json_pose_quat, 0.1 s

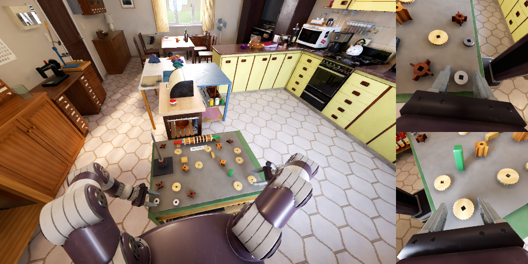R 347 -460 54, 26 68 -69, 94 -35 1, 73. L 336 178 44, -13 -71 -70, -99 17 1, 52. Base. Camera 22 -17 878, 70 -14 -71, -19 -98 0
{"right": {"position": [0.347, -0.460, 0.054], "rotation": [0.222, -0.754, -0.526, -0.324], "gripper": 0.073}, "left": {"position": [0.336, 0.178, 0.044], "rotation": [0.300, 0.594, -0.703, 0.249], "gripper": 0.052}, "base": [0.000, 0.000, 0.000]}

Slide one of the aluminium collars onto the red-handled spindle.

{"right": {"position": [0.347, -0.459, 0.054]}, "left": {"position": [0.336, 0.176, 0.034], "rotation": [0.299, 0.594, -0.703, 0.249]}}
